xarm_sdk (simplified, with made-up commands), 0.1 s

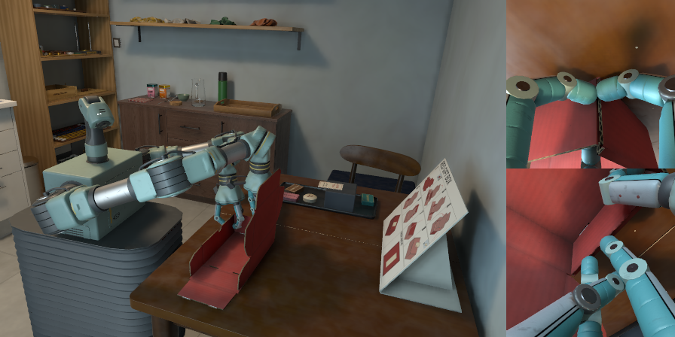R 553 49 94, 1 8 -100, -2 100 8, 30, tips 0 34 130, 13 12 155, -15 8 156. L 462 68 17, 16 -15 -97, 22 97 -11, 7, tips 0 14 130, 5 0 129, -13 -7 130. Base. Camera 793 -962 620, -24 91 -34, 96 27 4
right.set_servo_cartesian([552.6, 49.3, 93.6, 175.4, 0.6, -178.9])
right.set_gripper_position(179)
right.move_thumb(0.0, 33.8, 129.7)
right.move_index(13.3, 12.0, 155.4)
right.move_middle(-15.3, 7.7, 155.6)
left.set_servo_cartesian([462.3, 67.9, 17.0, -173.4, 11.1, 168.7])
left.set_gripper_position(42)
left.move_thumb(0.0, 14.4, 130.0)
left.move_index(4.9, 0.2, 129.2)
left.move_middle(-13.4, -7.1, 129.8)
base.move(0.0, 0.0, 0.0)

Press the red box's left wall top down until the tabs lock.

right.set_servo_cartesian([552.8, 48.9, 83.3, 175.9, 0.4, -179.0])
right.set_gripper_position(184)
right.move_thumb(0.0, 34.2, 129.1)
right.move_index(12.3, 13.0, 155.4)
right.move_middle(-15.9, 7.8, 155.6)
left.set_servo_cartesian([462.4, 67.6, 18.7, -173.4, 11.2, 168.5])
left.set_gripper_position(2)
left.move_thumb(0.0, 4.4, 123.0)
left.move_index(-2.1, 4.0, 123.3)
left.move_middle(0.5, 4.6, 114.8)
base.move(-0.1, -0.1, 0.0)
